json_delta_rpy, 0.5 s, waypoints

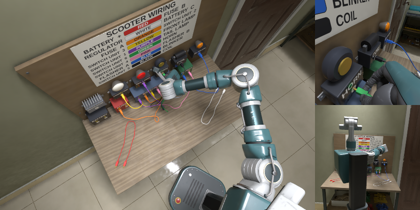R 580 -457 180, 51 -16 -84, -32 -95 -1, 0, tips 16 38 124, 17 59 126, 6 45 62, -10 43 56, -22 42 51. Base. Camera 364 9 1127, 17 -29 -94, -87 -49 0

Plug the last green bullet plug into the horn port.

{"arm": {"position": {"x": 11.5, "y": 0.5, "z": 1.2}, "rotation": {"roll": 0.1, "pitch": -0.6, "yaw": -3.4}, "thumb": {"thumb_x": 6.0, "thumb_y": 24.0, "thumb_z": -11.0}, "index": {"index_x": 3.6, "index_y": -25.6, "index_z": -12.1}, "middle": {"middle_x": 0.0, "middle_y": 0.1, "middle_z": 0.0}, "ring": {"ring_x": -0.4, "ring_y": -0.5, "ring_z": -0.2}, "little": {"little_x": 0.4, "little_y": 0.0, "little_z": -0.1}}, "base": {"forward": 0.1, "left": -0.1, "turn_left": 0.0}}
